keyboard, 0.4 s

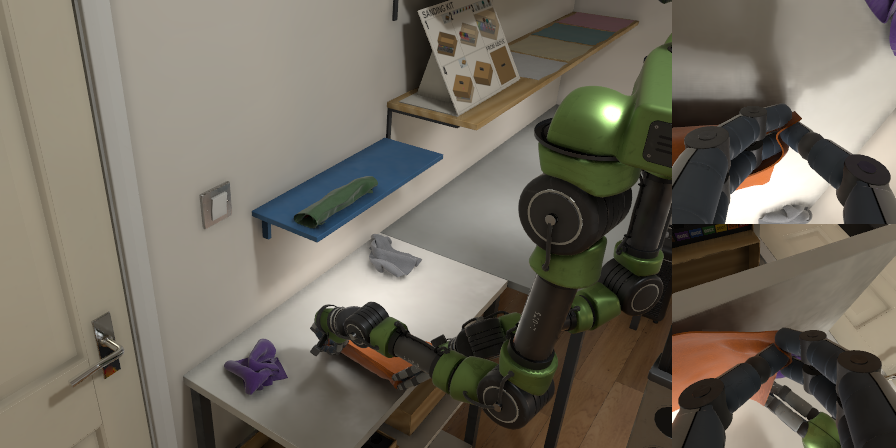R 158 1032 1105, -81 59 -1, -33 -46 -82, 0, tips 0 -5 146, 12 3 147, -12 3 147. L -10 1030 1226, -13 87 48, -80 -37 46, 0, tips 0 5 146, 12 -3 147, -12 -5 148. Camera 1093, 1 50 87, 100 -1 0

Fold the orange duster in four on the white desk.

R> a5 f2 s23 j1 L> a5 f3 s23 q2 l3
